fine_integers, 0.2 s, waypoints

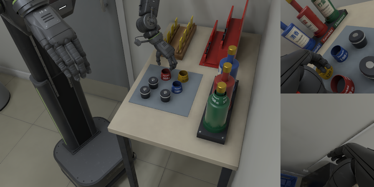R 564 -174 490, 0 0 -100, 100 0 0, 81, tips 13 -10 103, 18 89 104, 3 90 105, -11 90 102, -24 88 86. L 402 304 69, 0 0 -100, -99 -11 0, 52, tips 13 -7 105, 20 -72 106, 5 -71 105, -8 -33 55, -18 -33 49. Base. Camera 984 -358 823, -53 45 -72, 71 69 -9
56378,-17435,48970,-22209,-22202,30,8060,1254,-1036,10329,1775,8899,10427,331,8962,10528,-1055,8990,10218,-2367,8784,8576,40247,30401,6908,-23441,20894,-5,5151,1257,-727,10465,1999,-7152,10573,498,-7125,10546,-815,-3336,5504,-1830,-3315,4945,0,0,0

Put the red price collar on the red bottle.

56361,-17432,48985,-22201,-22194,26,8060,1252,-1034,10329,1776,8898,10428,330,8961,10528,-1056,8989,10218,-2367,8783,8577,40128,30416,6040,-23437,20890,10,5160,1262,-699,10465,1997,-7168,10573,494,-7140,10548,-822,-3349,5427,-1812,-3317,4907,-4,4,-2
